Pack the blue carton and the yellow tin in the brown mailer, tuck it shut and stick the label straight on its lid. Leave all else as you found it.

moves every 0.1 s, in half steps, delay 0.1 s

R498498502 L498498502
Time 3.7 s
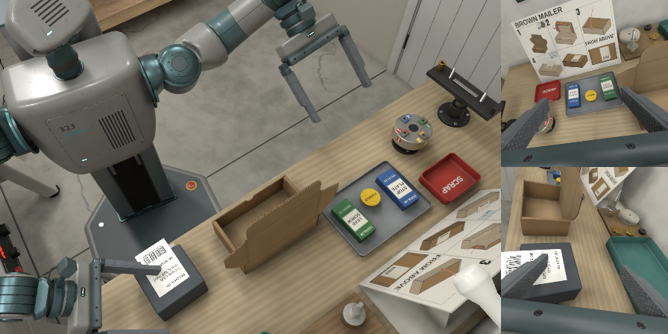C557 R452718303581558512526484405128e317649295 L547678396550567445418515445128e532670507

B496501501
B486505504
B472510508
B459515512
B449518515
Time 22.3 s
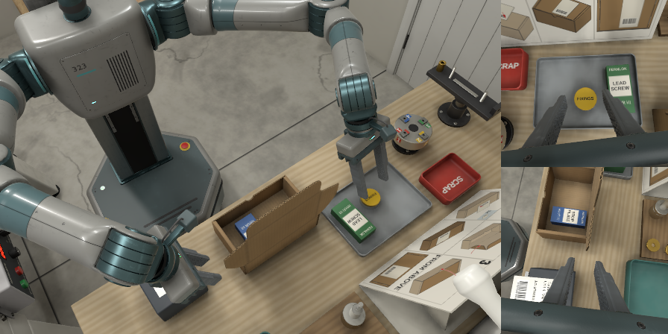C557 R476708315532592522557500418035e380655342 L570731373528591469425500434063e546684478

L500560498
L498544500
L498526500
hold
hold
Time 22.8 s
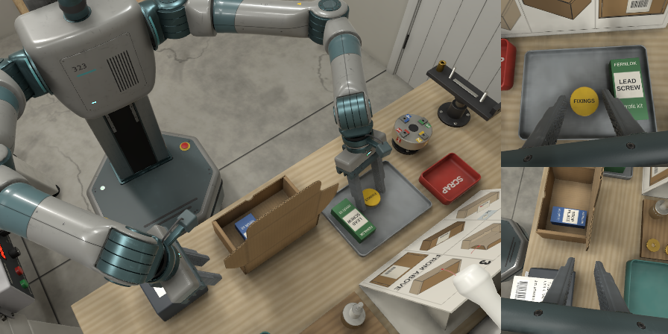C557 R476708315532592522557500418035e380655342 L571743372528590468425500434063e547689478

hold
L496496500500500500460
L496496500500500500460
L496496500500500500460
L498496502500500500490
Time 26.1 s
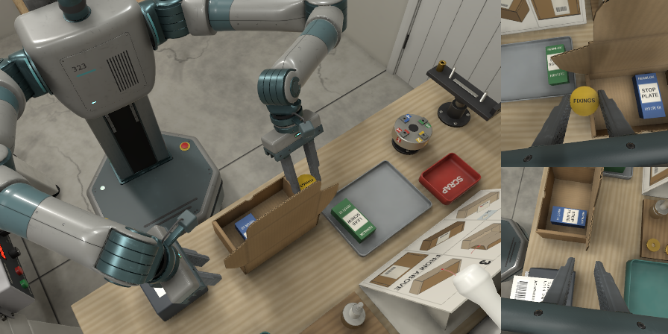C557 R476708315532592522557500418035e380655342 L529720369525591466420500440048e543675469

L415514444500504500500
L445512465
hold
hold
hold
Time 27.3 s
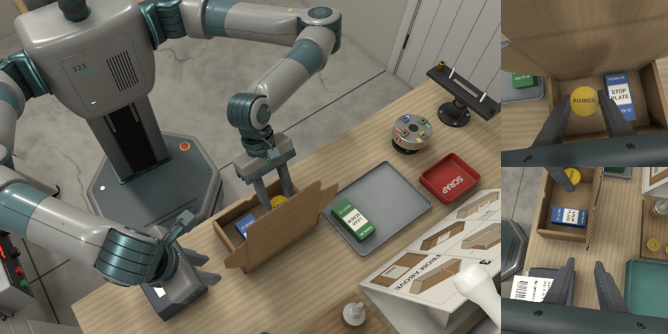C557 R476708315532592522557500418035e380655342 L514728358524591466418500443048e539678455

L500576500
L498558502
L498540502
L498522502
L498510502
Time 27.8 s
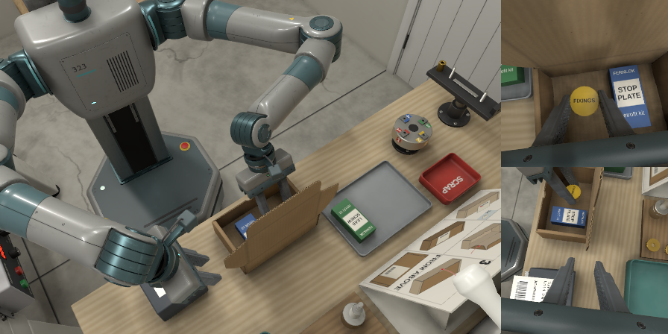C557 R476708315532592522557500418035e380655342 L514741358524590465418500443048e540685455

hold
hold
hold
L498498500500500500516
hold
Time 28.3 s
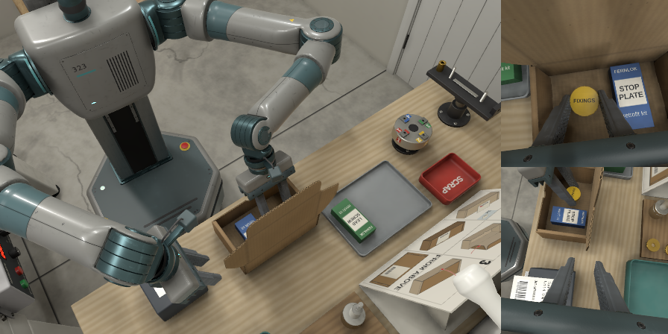C557 R476708315532592522557500418035e380655342 L514744358524590465418500443048e540686455

hold
hold
L496494502
L495470506
L491442509
L491408515
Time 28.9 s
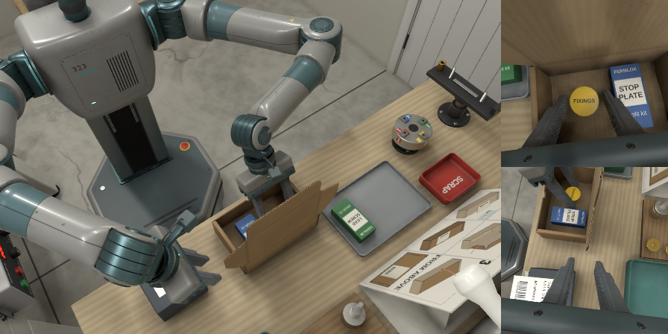C557 R476708315532592522557500418035e380655342 L514743358524590465418500443064e540685455

L490386521500504500500
L503390530500518498500
L518408540502532498500
L534438545502544498500
L542462548502550500500
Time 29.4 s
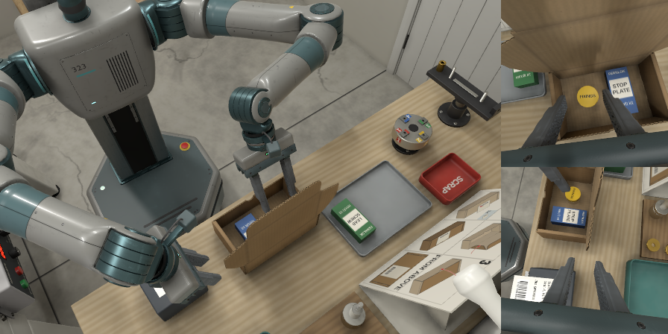C557 R476708315532592522557500418035e380655342 L514725362522590463414500448064e540677460

L546476546502552500500e524508583
L548482543502552500472
L549482539502554500500
L549482533500554500500
L552482525500554500500
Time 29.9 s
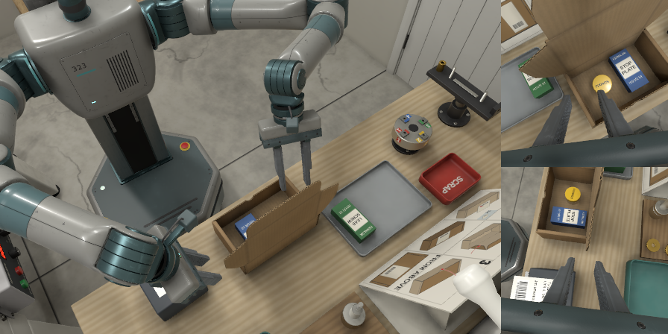C557 R476708315532592522557500418035e380655342 L522719370510591460403501477047e545678476

L552480519500554500500
L553478513502554498500
L553478509502554498500
L554476503502554498500
L554478501500554498500
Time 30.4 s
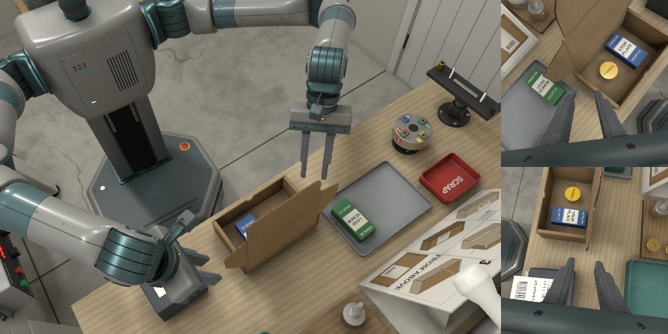C557 R476708315532592522557500418035e380655342 L534716374494591460401501517036e547680482

L552478501500554498500
L552478501500554498500
L547478494502554500500
L541478488502554500500
L532478479500554498500
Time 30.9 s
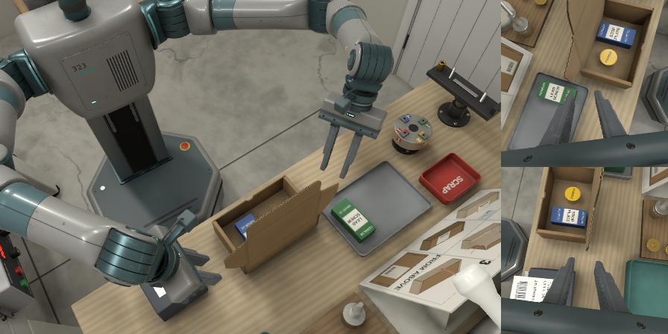C557 R476708315532592522557500418035e380655342 L545712374480592465414501551036e546680477

L525480470500554498500
L517482467500550498500
L513486469502544498500
L506490478500530498500
hold
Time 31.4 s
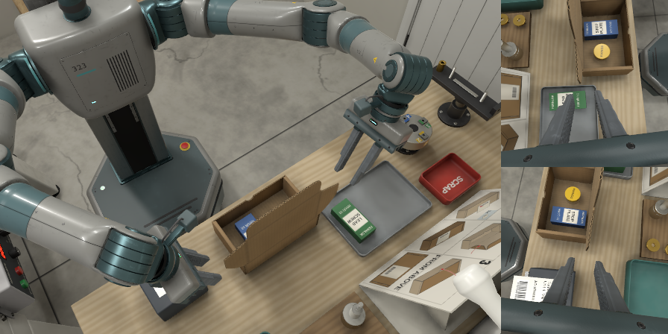C557 R476708315532592522557500418035e380655342 L550709369470592474435500576036e540676460

hold
L498496500500502498500
hold
hold
hold
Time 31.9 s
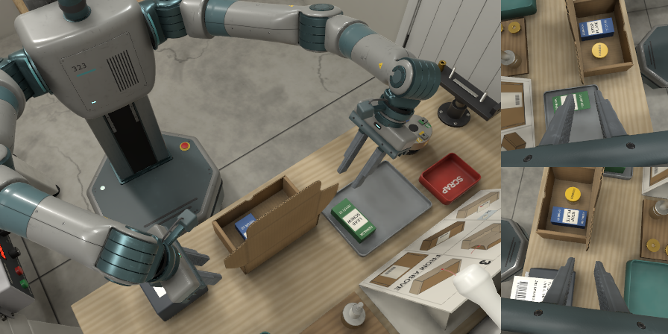C557 R476708315532592522557500418035e380654342 L551708367468592477443500582036e538675455

R505510509498500502496 L486508495502500496496
R517520516496500504500 L477520488503500494500
R526530523493500505500 L468532481505500492500
R530536525493500507500 L464536479505500492500
R528532523 L468532481505500494500
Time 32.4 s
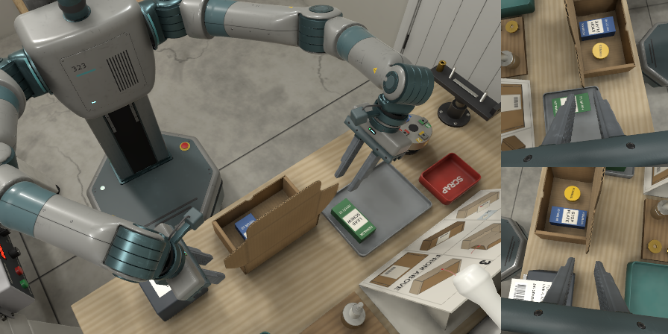C557 R478711317531593521557500418032e382655343 L549710366470593479443500582032e538676455

R520524520 L471524485505500494500
R511514513498498502500 L481514490
L486506495
L492500499500500500500
hold
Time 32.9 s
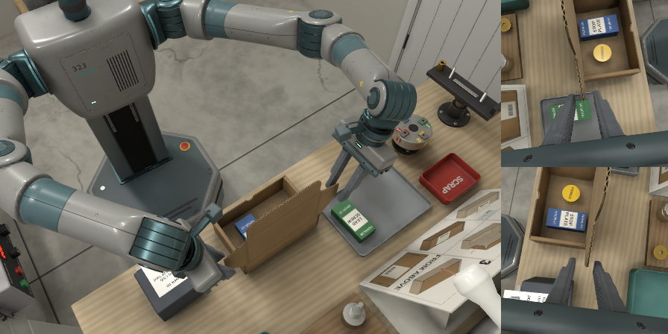C557 R483715320528594519557500418031e387656345 L545715363473594481443500582032e538678453

hold
R498498502500500500468 L498498502500500500468
hold
hold
hold
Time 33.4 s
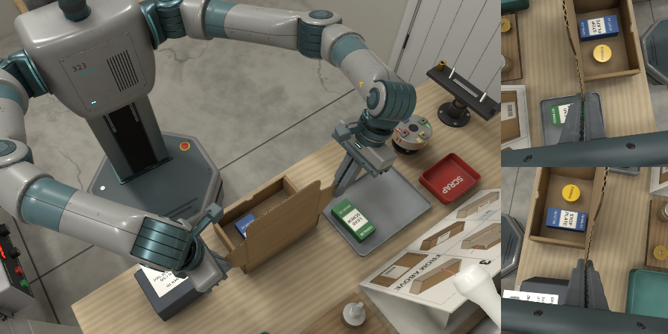C557 R483716320527594519557500418002e387657345 L544716363473594481443500582002e538678453

hold
hold
hold
hold
R494496503
R493496505 L496500502
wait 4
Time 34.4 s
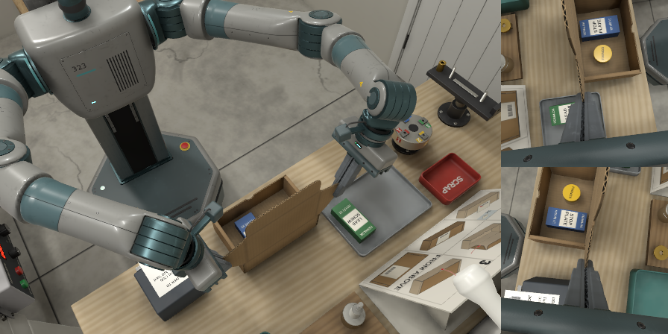C557 R483715321527594519557500418002e387656345 L544716363473594481443500582002e538678453

R493498505500512498500 L493500505500488500500
R491498509500524498500 L489500509500476500500
R488498517500538498500e464468497 L485500515500462500500e518502542
R486496521500546500500 L480500516500454500500
R488496523502552500500 L478500518500448500500
R488496525502554500500 L476500516500446500500
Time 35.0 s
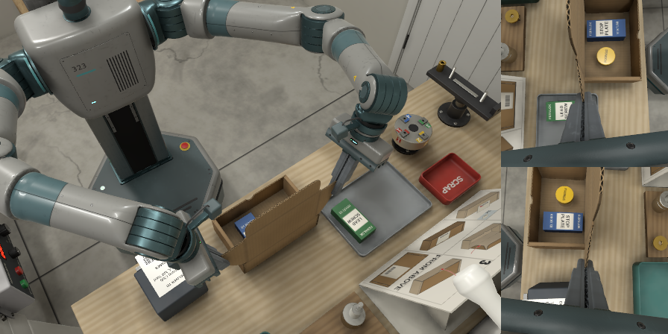C557 R482716322530594515546499411002e381651344 L543716364476594477433501574002e541678460

R490498525502556500500 L477500514502446500500
R491498527502556500500 L475500514502446500500
R494498526502556500500 L475498512502446500500
R498496526500554500500 L473500510502446500500
R498496526500554500500e512446541 L473500508500446500500
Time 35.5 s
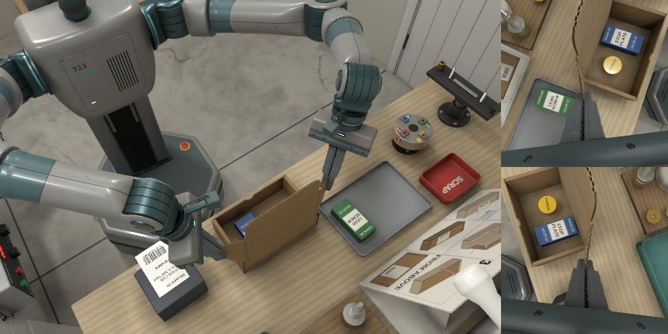C557 R480716326533594503511499401002e375641347 L539716367485594470411501545002e544678469

R500496526500554500500e520450544 L471500507500446500500
R502496526500554500500e523462538 L471500505500446500500
R504496526500554500500e525472532 L472500503502446500500
R506498525502554500500e528486525 L472498501502446500500
R506498523502554500500e532488525 L472498499502446500500
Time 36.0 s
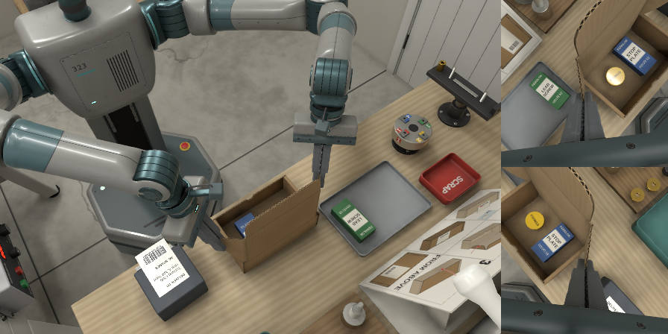C557 R481715332532594489471499404002e377631355 L534716368498594466400500506002e544677472

R508500523498554498500e530490525 L472500499498446498500
R506502525495552493500e529484531 L470504499492448495500
R503506528487550487500e523480532 L470508501485452491500
R501510528482546482500e519478534 L469512505477456488500
R499514530476540478500e517478532 L471518507471460485500
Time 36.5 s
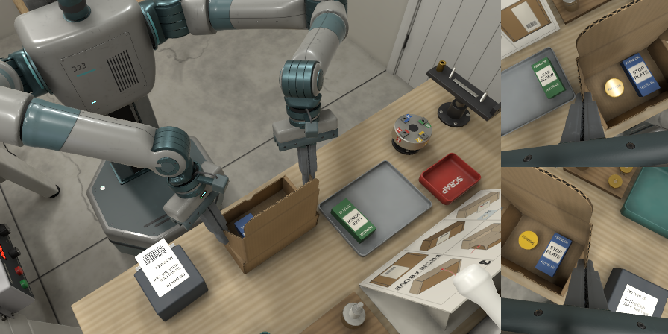C557 R483716336529593476439499420002e382627361 L529716368512593465405502470002e543674471

R497518528472536473500e519482530 L473522510465464483500
R498522526471532471500e524492522 L475524510462470480500
R496524524469528469500e527508511 L477528510460474478500
R496526522467520467500e532524499 L479530510458480476500
R494528518463514466500e540530498 L483532510456486474500
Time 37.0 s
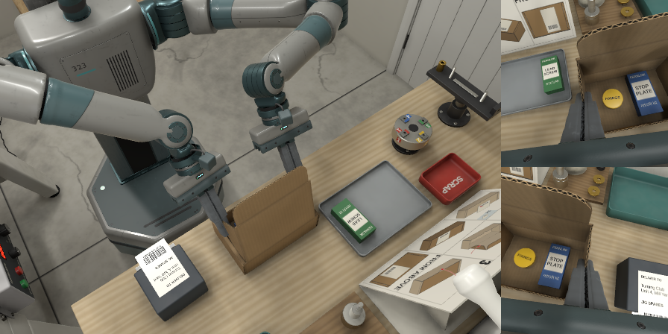C557 R483720341536580452422498438002e385623367 L525720369532580450415502448002e545677476

R495528514463508468500 L487532511458492474500
R495526512466504473500e547544492 L489530511464496475500
R495518510474502479500e536546483 L491522507474498481500
R495512508483500486515e520542478 L493514505483500486500
Re510528483
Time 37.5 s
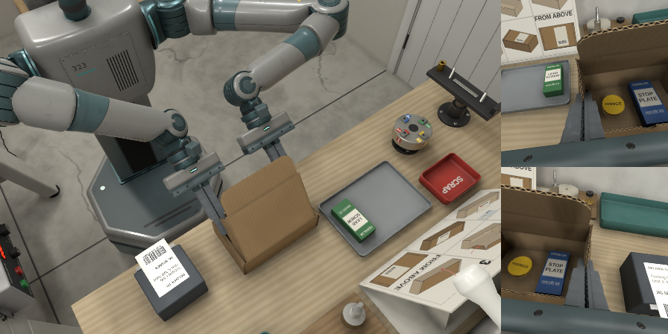C557 R482726343546559434418500443002e392630365 L523725371546559434418500443002e547687479

hold
L498500502
R496498504502502500500
R484496521509502507500
R468494541519500514500
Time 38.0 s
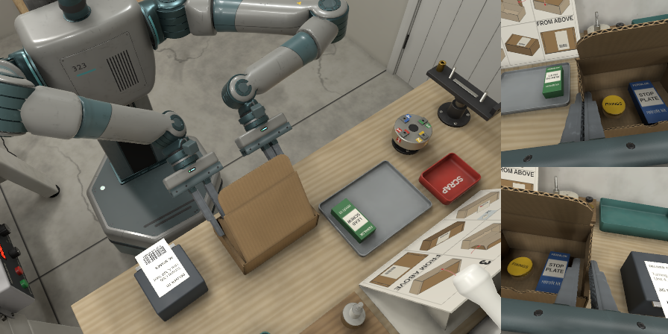C557 R482727344548554431418500443017e393633363 L522727371548554431418500443002e547689480

R454492562528500521500e463462509
R447488567532498523500e455458508
R447480547522490524500e445458503
R448470517512478525500e432460494
R449460489502468526500
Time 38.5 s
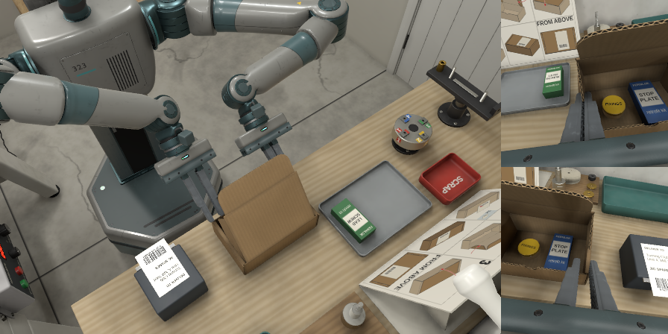C557 R475725354542569440418499442017e386626365 L522727371548553431418500443002e547689480

R448452475495462528500
R455448470493458529500
R465442471491458529500
R483438468491458529500
R499434470491458529500
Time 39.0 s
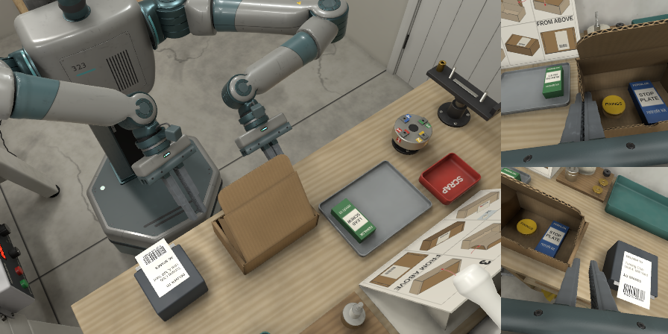C557 R466717350541575449436484425017e370619363 L522727371548553431418500443002e547689480

R511430469493456528500e466492499
R519428470493456528500e476500494
R521426470493456528500
R525426472491456529500
R527430474491456529500
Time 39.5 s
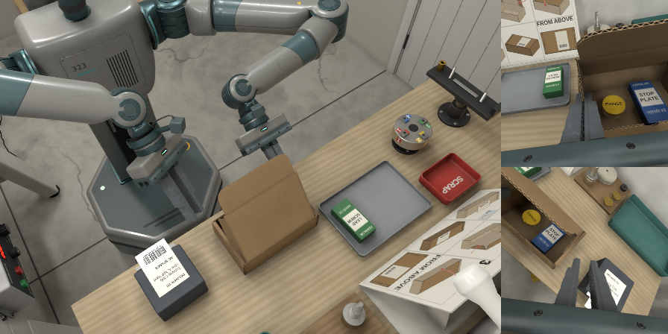C557 R468704344540581457465470411017e362617363 L522727371548553431418500443002e547689480

R530436479491456529520
R539448488491456527500
R548460499491456527500
R561474512491456527500
R572484523491458529500
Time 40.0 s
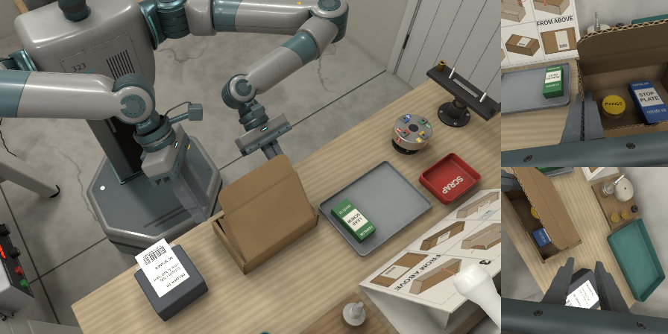C557 R475692340535586464498462408037e367620360 L522727371548553431418500443002e547689480

R578492529491458529500
R581494534491458527500
R581502540491456527500
R578506545492458525500
R568514551492462523500
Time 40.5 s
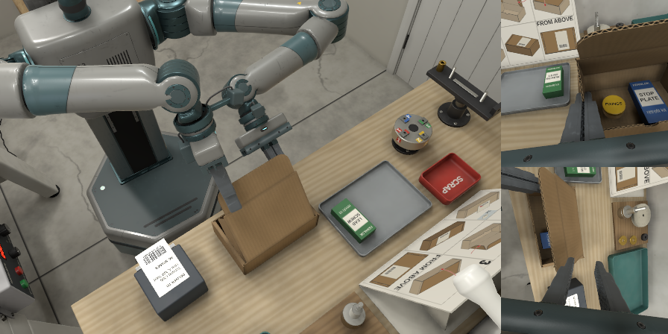C557 R488690344528590468529460413037e386626364 L522727371548553431418500443002e547689480

R551518553492470519500e580526544
R523524550e545512530
R500528546497490506500e515500515
R483534537
R479542530
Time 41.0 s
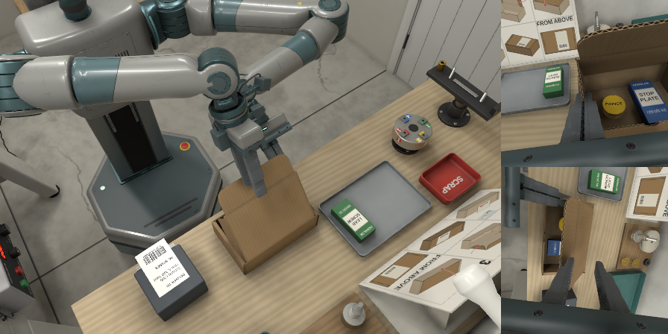C557 R499694355521593469552462424037e399630371 L522727371548553430418500443002e547689480

R482552522
R489560513
R496560502
R503554492
R507544487
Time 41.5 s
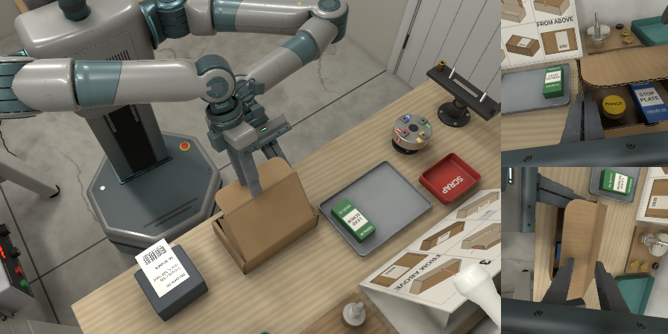C557 R497703359521593469553462424037e398631370 L522727371548553430418500443002e547690480

R509534485
hold
R505512490
hold
hold
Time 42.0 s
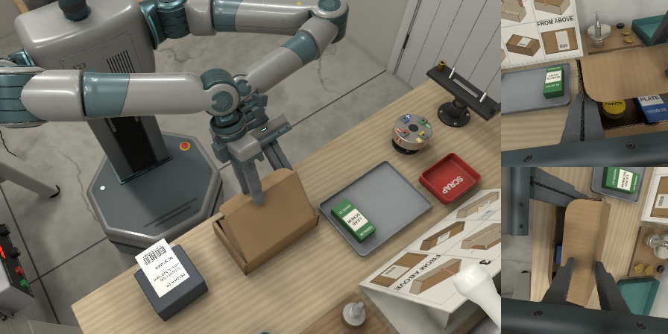C557 R498709357521593469553463424037e400634368 L522727371549553431418501443002e547689480

hold
hold
L498500500500498502515
L496500500502498502500
L484496517509498507500
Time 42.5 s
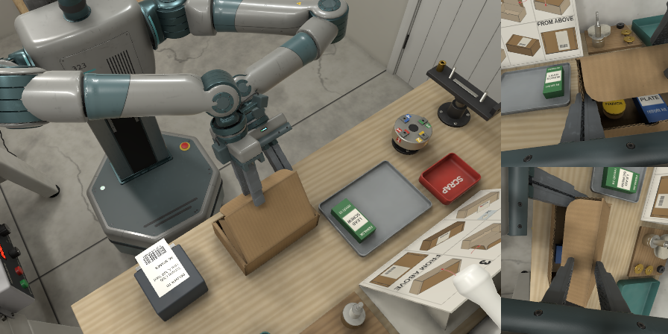C557 R498709357521593469553463424037e400634368 L522727371549553431418501443010e547689480

L468492537519498514500
L454490558528500521500e497456506
L451488570532500523500
L478484568528502525500
L512478561520502524500
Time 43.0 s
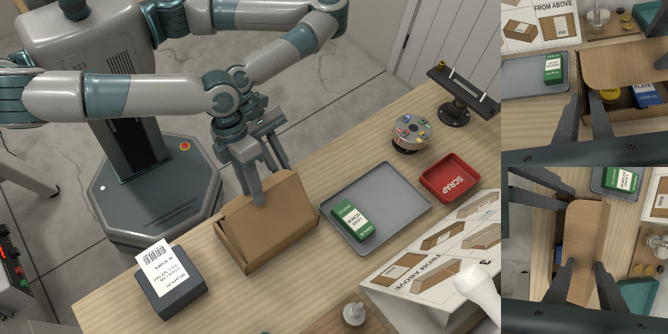C557 R498709357521593469553463424037e400634368 L517726378544565438419500442017e547684480

L557470556515504530500
L584466546515506536500
L598470507514508540500
L596478461514508542500e499494512
L590488418514508542500
